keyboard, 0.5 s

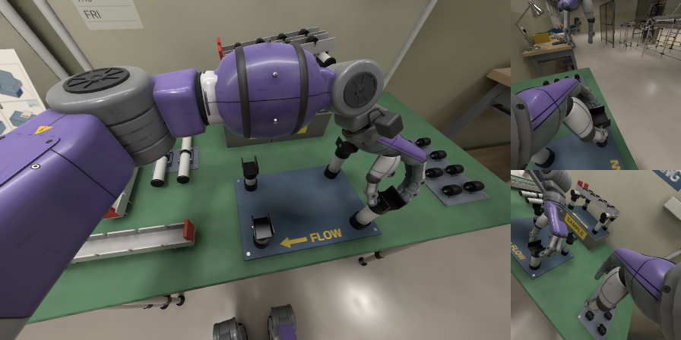R 450 181 174, 0 100 0, -48 0 88, 28, tips 15 17 124, 15 76 126, 6 43 74, -10 40 66. L 250 285 157, 10 89 -45, -98 2 -18, 45, tips 15 -17 124, 24 -76 125, 6 -77 126, -10 -42 60. Base. Head -11 52. Camera 1278, 0 79 61, 100 0 0

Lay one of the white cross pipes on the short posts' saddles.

R> x1 L> a27 r41 w11 i2 z4 thumb 0 2 0 index 0 -2 0 middle 0 -2 0 ring 0 1 4
